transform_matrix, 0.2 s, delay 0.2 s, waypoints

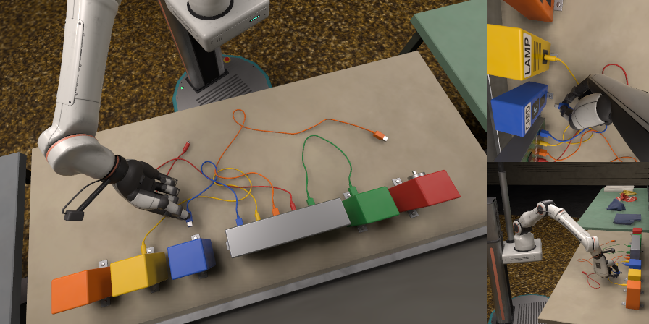R 645 -470 886, 74 55 -39, -24 -32 -92, 0, tips 34 74 169, 32 102 183, 9 62 105, -14 57 94, -30 56 85. Base. Camera 815 -380 1510, -29 16 -94, 60 80 -4
matrix: 0.630 -0.242 0.738 0.645 -0.770 -0.320 0.552 -0.470 0.103 -0.916 -0.388 0.886; gripper: 0.000; thumb: 0.034 0.074 0.169; index: 0.032 0.102 0.183; middle: 0.009 0.062 0.105; ring: -0.014 0.057 0.094; little: -0.030 0.056 0.085
base: 0.000 0.000 0.000

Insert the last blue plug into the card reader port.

matrix: 0.625 -0.269 0.732 0.676 -0.777 -0.301 0.553 -0.483 0.071 -0.915 -0.397 0.882; thumb: 0.034 0.078 0.167; index: 0.032 0.094 0.182; little: -0.030 0.056 0.084
